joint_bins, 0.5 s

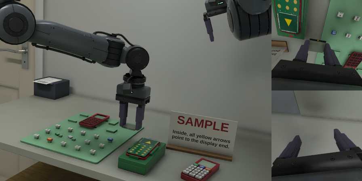R joints 30 8 -24 93 -13 -108 22, 595 -187 364, 30 -30 -91, -11 93 -34, 94. L joints 3 3 -33 81 -26 -81 59, 358 32 69, 0 0 -100, 0 100 0, 43. Torso joints 786. Base. Camera -502 -337 406, 90 38 -24, 40 -91 8

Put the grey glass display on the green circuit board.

128 128 128 128 128 128 128 255 133 116 86 119 152 126 147 98 128 128 128 128
